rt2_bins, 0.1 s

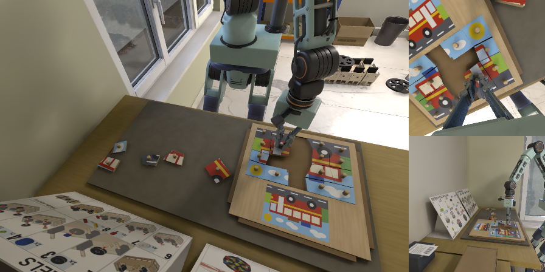R 412 237 58, 0 1 -100, -28 -96 -1, 11. Base. Camera 825 151 576, -57 -25 -78, -32 94 -7

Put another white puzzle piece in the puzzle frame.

0 128 128 126 128 128 128 255 128 128 128
